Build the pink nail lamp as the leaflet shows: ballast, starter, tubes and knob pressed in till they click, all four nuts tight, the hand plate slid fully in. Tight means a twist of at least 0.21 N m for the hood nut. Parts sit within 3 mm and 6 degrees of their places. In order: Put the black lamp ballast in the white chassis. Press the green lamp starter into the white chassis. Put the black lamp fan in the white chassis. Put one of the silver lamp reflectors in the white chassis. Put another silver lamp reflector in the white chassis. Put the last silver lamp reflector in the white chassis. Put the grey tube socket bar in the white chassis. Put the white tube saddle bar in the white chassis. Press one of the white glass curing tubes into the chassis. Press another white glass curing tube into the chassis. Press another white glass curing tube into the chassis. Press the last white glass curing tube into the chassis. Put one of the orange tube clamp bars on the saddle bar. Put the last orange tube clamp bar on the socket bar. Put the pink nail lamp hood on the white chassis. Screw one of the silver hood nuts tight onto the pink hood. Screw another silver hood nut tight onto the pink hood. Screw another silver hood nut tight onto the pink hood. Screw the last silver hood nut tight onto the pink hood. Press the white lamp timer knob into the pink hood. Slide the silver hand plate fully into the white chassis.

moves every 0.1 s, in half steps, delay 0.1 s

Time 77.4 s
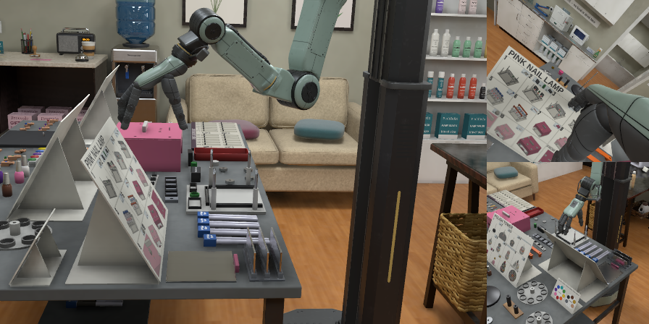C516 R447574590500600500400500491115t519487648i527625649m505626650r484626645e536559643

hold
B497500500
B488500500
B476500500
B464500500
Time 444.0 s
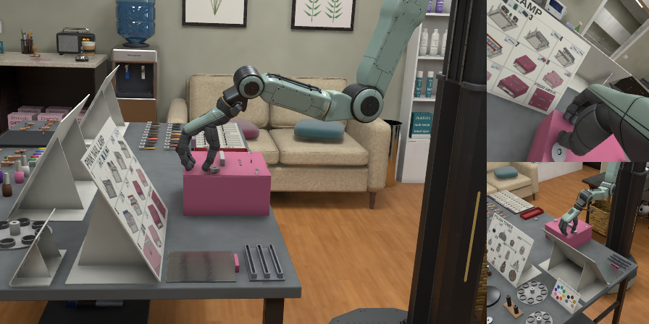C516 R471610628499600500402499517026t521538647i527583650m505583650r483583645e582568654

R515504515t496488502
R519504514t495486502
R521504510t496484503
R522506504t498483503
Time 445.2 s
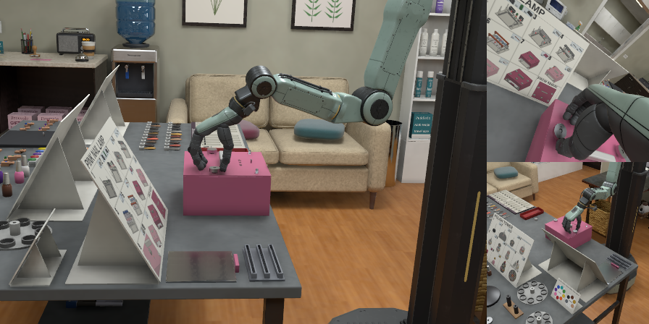C516 R480610628500600500402500517039t518524649i528582649m505583650r483583645e589571656

R512506485t505504500
R517506490500494500500t504505499
R513506495500474500500t503504500
R506506499500454500500t502501500
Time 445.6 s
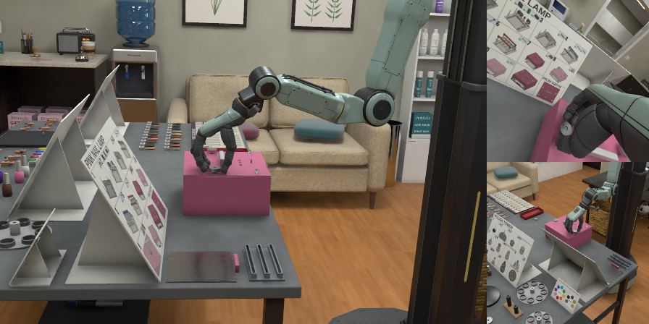C516 R482610626500600500401500512033t521530648i528582649m505583650r483583645e591571656

R502506500500446500500
R500506502500444500500t498497500
R502506502500444500500t496497501i499500501
R502506500500444500500t496499501m500499501r500498500
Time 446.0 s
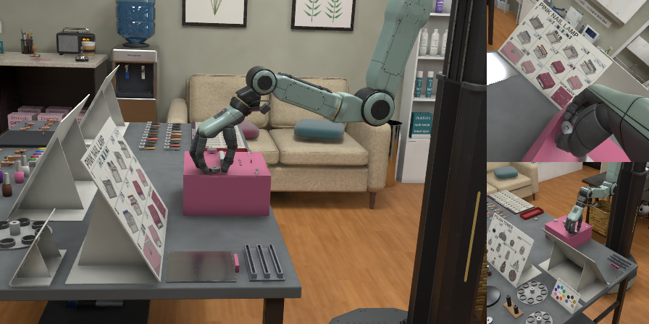C516 R482610626500600500404500472032t524531648i528582649m505583650r483583645e591571659

R500506500500442500500t496503500i500496500m500496500r500495500
R500506500498448500500t497505500i501495500m500495500
R500506502498470500500t497505500i500494500m500494500r500495500
R500506502500494500500t498504500i500495500m500495500r500495500
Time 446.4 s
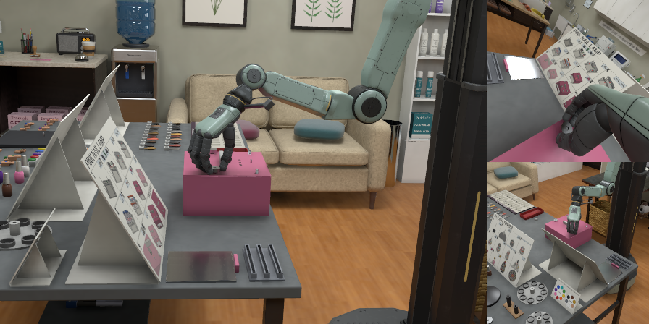C516 R482610626500600500422500437025t522534649i527578650m505579650r483579645e587570661

R500506500500516500500t498505498i500497499m500499499r500495500
R498506500500530500500t499515495i500493497m500497498
R498506500500536500500t502523492i499489496m500495497
R498506502500538502500t503525491i499488496m500493497
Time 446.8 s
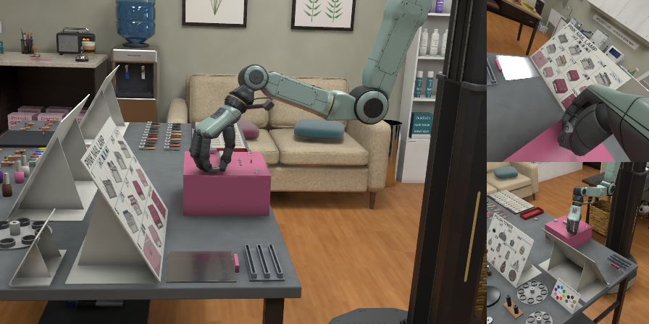C516 R483611626501600500414501449020t519536648i528575649m505577649r484573645e588571661

R498504502500538502500t505526491i499487496
R496504502500538502500t506527491i499485496m501492498r500499500
R496504502502538500500t507526491i499485495m501492497
R496504502502540500500
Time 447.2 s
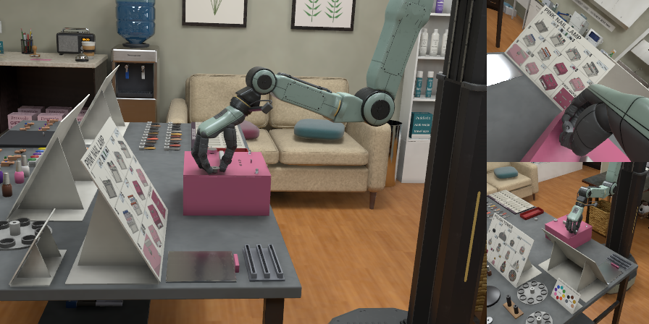C516 R483611625500600499403500475018t517538648i528575649m505576649r484573645e592572660

R496504502500540500500t508525491i498487495
R498504504500540500500t509524492i498488496
R498504504502538500500t509523493i498489497m500493498
R498504504502536500500t509522493
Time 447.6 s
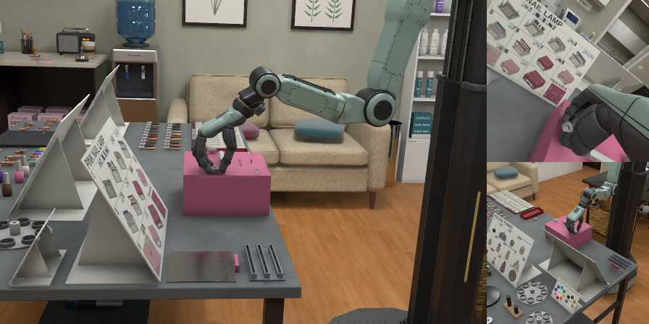C516 R483611625500600499400500504019t518538648i528575649m505576649r484572645e592572658

R498504504502522500500m500494498
Rt508521493i499489496
Rt508520494i499490497
R498504504500502500500t508519494i499491497m501495498
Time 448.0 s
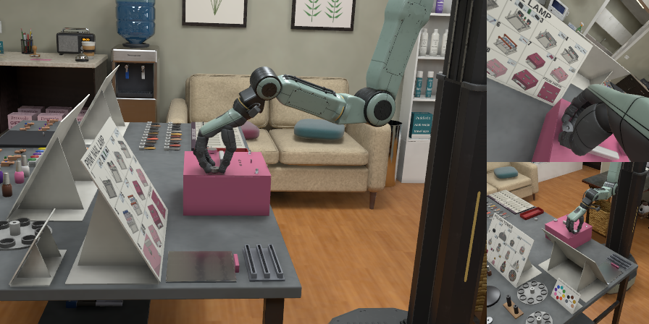C516 R482611625500600500401500516019t519537648i528575649m504576649r484572645e591571656

Rt506513497i499493498m501497499
Rt501504499i499498499m500499499
Rt499500500i500501500m499500500
Rt500499500m500501500r500501500
Ri500501500r500502500
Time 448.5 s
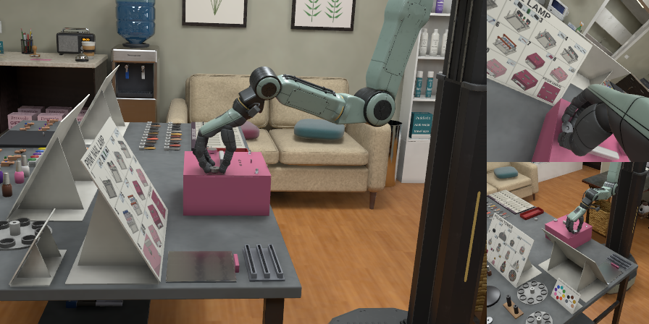C516 R482610625500600500401500517021t519535648i528576650m504576649r484572645e591571656

Ri500501500m500502500
Rt500498500i500503500m500503500r500504500
Rr500503500
Rt499498500
Rt499498500i500502500
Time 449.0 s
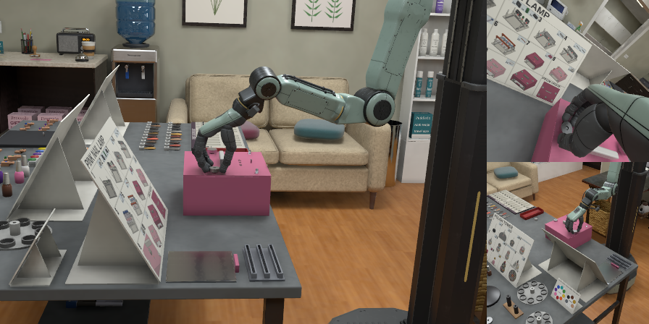C516 R482610626500600500401500517026t519534648i529579649m505580649r483577645e591571656

hold
R502504500t499498500
R502504500500494500500i499501500
R502504500500472500500t499498500
R502504500500452500500
R502504502500444500500i500499500
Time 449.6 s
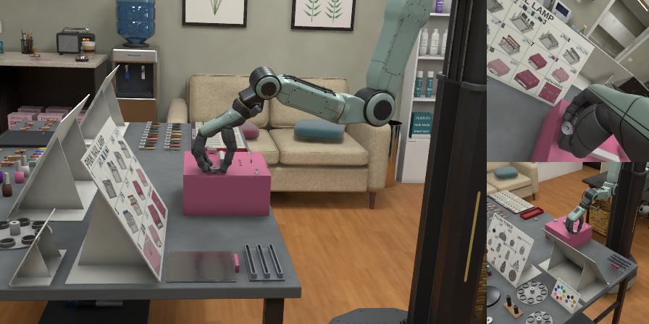C516 R482611625500600500400500508028t519533648i528580649m505580649r483577645e592571657

R502504502500444500500t501503500m501499500r500501500
R500504500500444500500t502513498i499494499m501497499r500499500
R500504500500448500500t502523494i499488497m501494498
R498504502500468500500t502527491i499487496m500493497
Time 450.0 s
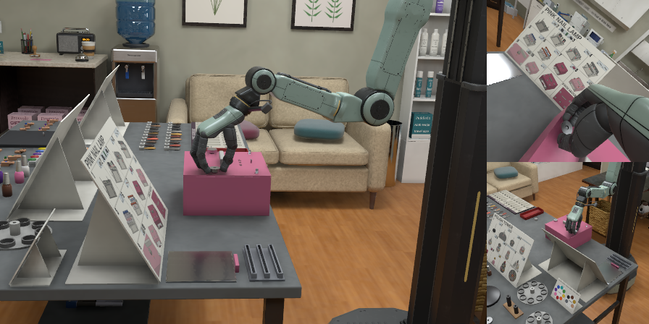C516 R483611626500600500406500466025t520534648i527579649m505579649r483577645e591571660

R496504500500494500500t501526491i500486496m500493498
R496504500500514500500r500498500
R496504500500528500500
R496504500500534502500
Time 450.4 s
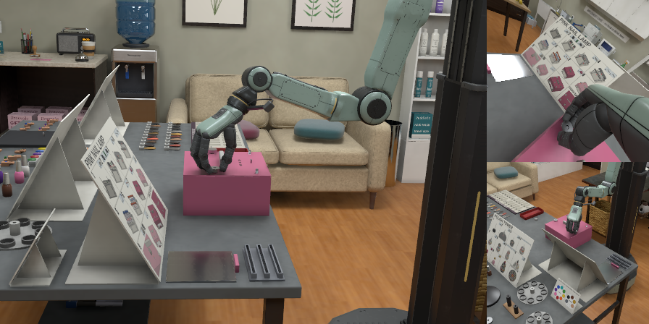C516 R483611626500600500409500458020t522537648i527577649m505576648r484576645e590571660

R496504500500534502500
R496504502500534500500
R496504502500536500500
R496504504502536500500t504526491i499487496m500491497r500499500
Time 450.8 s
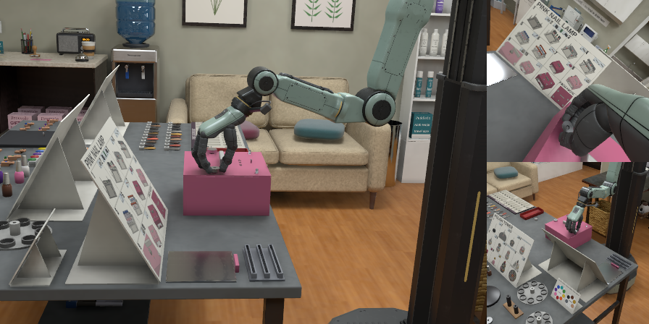C516 R483611625500600500402500482019t519538647i528575649m505577649r484574645e592572659

R496504504502536500500
R495504506500536502500
R497504506500532502500t507527491m501489497r500499500
R497504506502520500500
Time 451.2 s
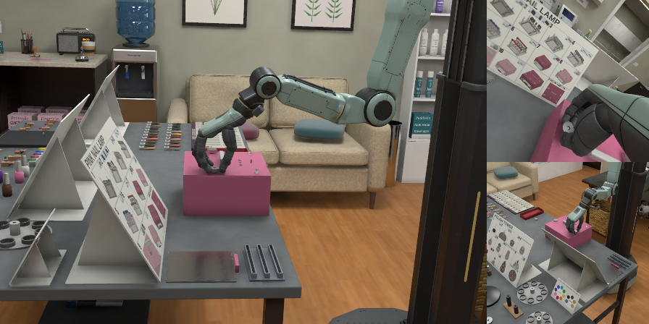C516 R482611625500600499400500509018t516538647i528573648m505578649r484573645e592571657

Rt510527491
hold
hold
Rt507519494i499493498m500492497
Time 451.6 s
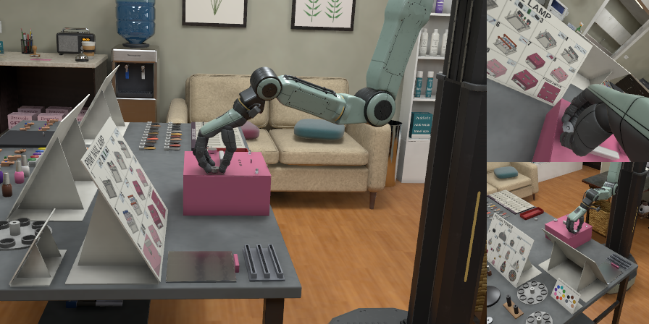C516 R482611625500600500401500517018t516538647i528573648m506578650r484573645e591571656

Rt502506498i500498499m500498499
Rt499500500i500501500m500501500
Rt499499500r500501500
Rm500501500r500502500
Rt499500500i500501500m500502500
R500504504t499499500i500502500m500503500r500503500
Rm500502500
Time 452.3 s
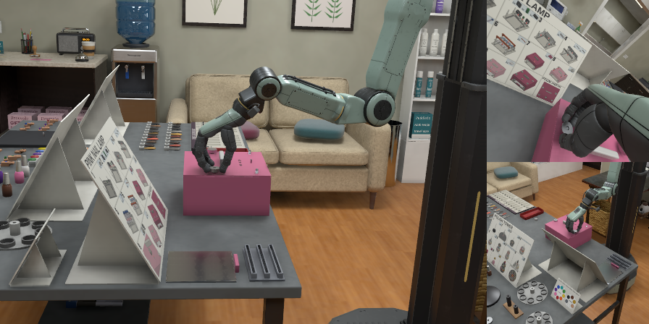C516 R482611625500600500402500517023t516535648i528576649m505579650r484574645e591571656

Rt499499500
hold
R502504502500494500500t498499499
R502504502500472500500
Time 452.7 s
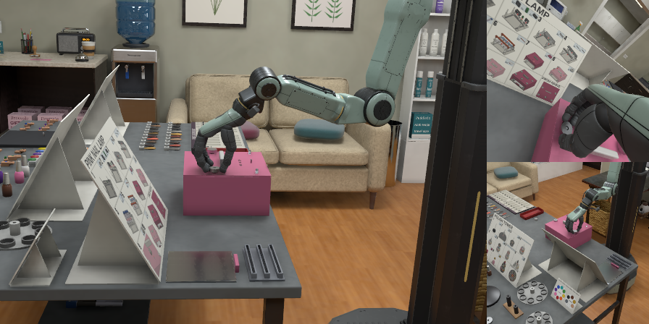C516 R482611626500600500401500517026t517534648i528577649m505581650r484576645e591571656

R502504502500450500500t497499500
R502504502500444500500
R500504500500444500500t504501501i499501501r500503500
R498504500500444500500t505511498i499496499m500497499r501500500
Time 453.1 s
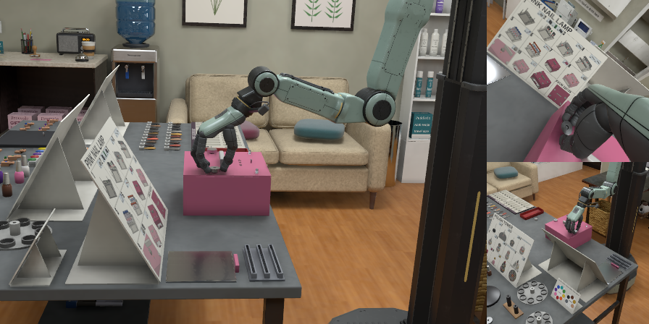C516 R483611626500600500402500481026t516534647i528578649m505580649r484576645e592572659

R498504500498448500500t505521494i499490497m500494498r500499500
R500504500498470500500t504527491i499487496m500492497
R498504500500494500500t502525492
R498504500500514500500t502525492i499485496m500495499r500498500
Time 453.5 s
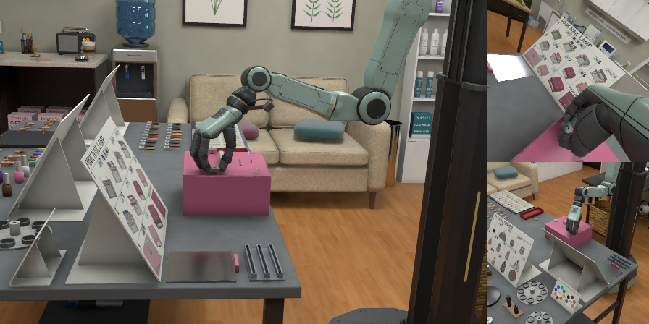C516 R483611626500600500411500454020t520537647i527577649m505575648r484576645e590571660

R498504498500528500500
R496504498500534500500
R496504500500534500500t505525491
R496504502500534500500
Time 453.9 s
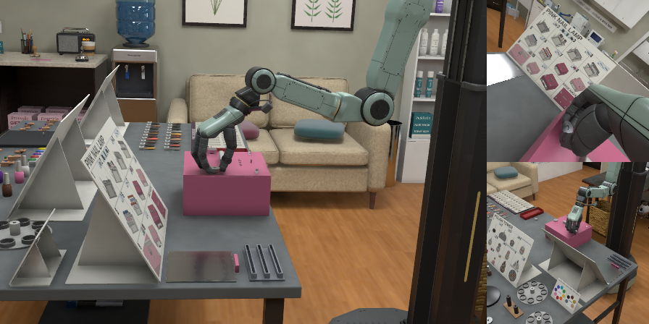C516 R483611626500600499403500476020t516537647i527576649m505576649r484574645e592572659

R496504502502536500500
R496504502502536500500
R496504502502536500500
R496504502500536500500t511526491i499488496m501492497
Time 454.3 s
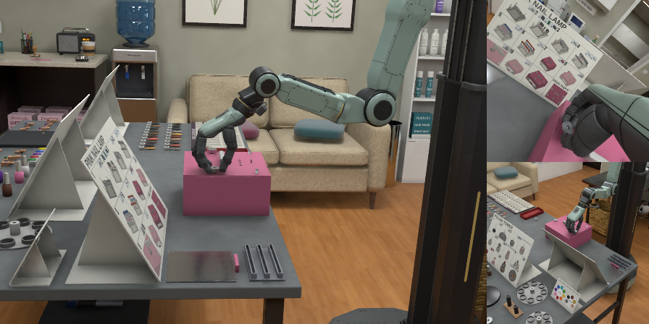C516 R483611625500600500400500499020t513537647i528575649m505577649r484574645e592572658

R496504504500532500500
R497502506502520500500
hold
hold
